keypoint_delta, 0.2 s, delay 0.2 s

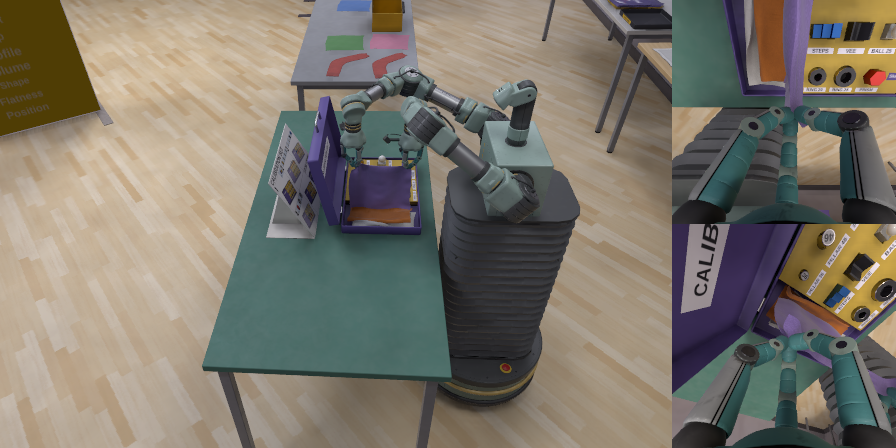R 27 1114 1625, 0 100 0, 100 0 -7, 0, tips 0 -1 146, 12 7 140, -1 8 146. L 236 1114 1597, -1 100 0, -44 0 90, 9, tips 0 21 142, 4 8 146, -5 6 146. Base. Camera 1354, -2 66 75, 100 4 0

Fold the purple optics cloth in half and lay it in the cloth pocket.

R502493526470500504530501499t500529478i482489489m532474466 L502492525487500526512500475t500484492i463511466m538512465 B500500500
